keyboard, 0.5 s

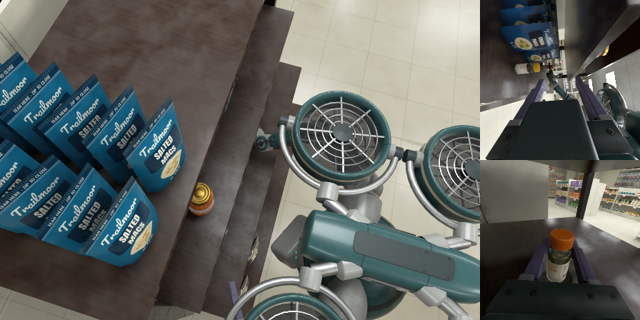R -15 1183 704, -69 15 70, 71 0 70, 42. L 26 1071 50, -24 0 97, 0 -100 0, 63. Camera 1268, 4 92 38, 100 -5 0

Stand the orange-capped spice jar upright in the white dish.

R> f7 s1 x5
